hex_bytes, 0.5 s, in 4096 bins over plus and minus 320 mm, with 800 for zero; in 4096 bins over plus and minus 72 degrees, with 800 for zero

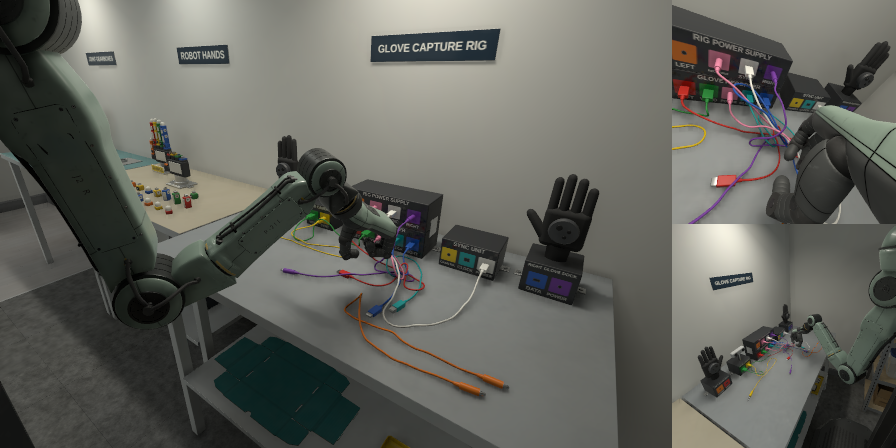R 67 380 683, -8 98 18, 94 1 35, 13, tips 22 34 129, 23 79 130, 8 52 90, -13 48 79. Base. Camera 467, 0 40 92, 100 -1 0

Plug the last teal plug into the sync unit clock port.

71C8C98238FD7D83CEE2F800800800800800800800800800800800800800800800
